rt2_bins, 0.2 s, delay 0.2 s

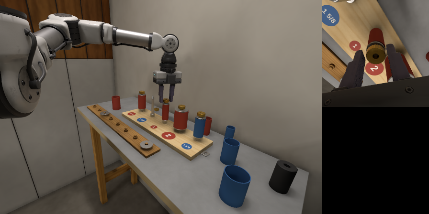R 714 -117 133, 0 0 -100, 70 -71 0, 35. Base. Camera 137 -335 327, 86 36 -35, 40 -92 4

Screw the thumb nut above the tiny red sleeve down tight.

0 128 128 127 128 128 170 174 128 128 128
